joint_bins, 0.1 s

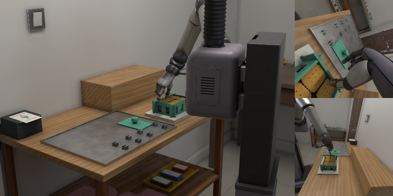R joints 157 45 -42 102 31 -51 -158, 356 -399 894, 23 -6 -97, 26 96 1, 31, tips 12 9 104, 12 69 105, 6 37 59, -8 34 53. Torso joints 766. Base. Camera -209 1184 1421, 36 -89 -30, -93 -37 -1

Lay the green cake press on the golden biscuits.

117 121 142 127 130 130 141 99 128 128 128 128 128 128 128 127 129 128 128 128 128 128 128 128
